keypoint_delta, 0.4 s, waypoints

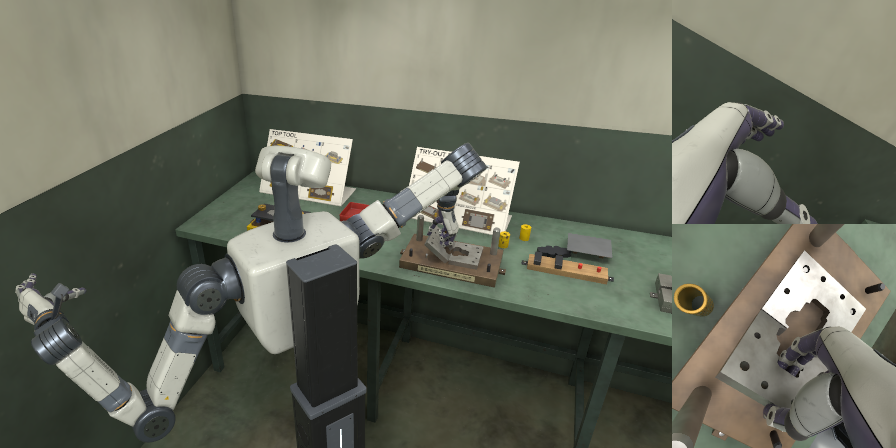R 335 978 1594, -54 81 23, 75 59 -31, 35, tips 16 23 124, 24 74 126, 7 74 125, -10 43 56, -22 42 51. L -688 720 992, -1 24 97, 96 28 -6, 96, tips 15 12 123, 21 -106 124, 4 -106 125, -13 -107 122, -28 -104 102. Base. Camera 1075, -1 50 87, 100 3 0

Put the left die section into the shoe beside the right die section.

R460498516569554472557514477t501527491i498480494m498479491r500500500l500500500 L499501498500499501500499501 B500500500
